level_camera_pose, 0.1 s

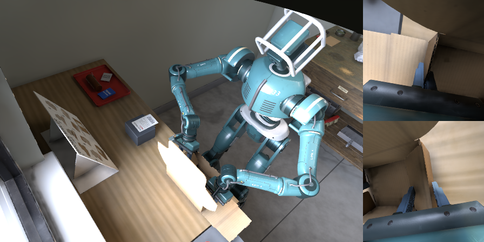R 122 1047 709, -6 95 -30, -67 18 72, 41. L 250 1085 519, -14 98 -11, -62 0 78, 3. Base. Camera 1957, 8 74 67, 99 -11 0
R531762427494595470433518572041 L562771380486598489438500578003 B500500500

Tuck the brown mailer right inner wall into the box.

R530762427494595470433519572040 L563773380488599490438500578000
